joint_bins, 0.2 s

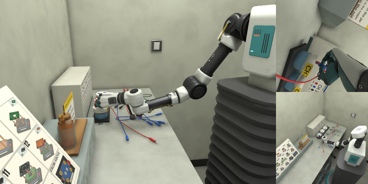R joints 20 15 56 -78 -24 17, 604 -463 105, 32 -92 -25, 95 32 1, 0, tips 18 34 106, 19 54 108, 7 46 62, -10 44 56, -22 42 51. Torso joints 452. Base. Camera 715 561 512, -29 -90 -33, -95 31 0

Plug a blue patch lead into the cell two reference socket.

127 127 131 130 127 126 0 128 128 128 128 128 128 128 128 128 128 128 128 128 128 128 128 128 128 128
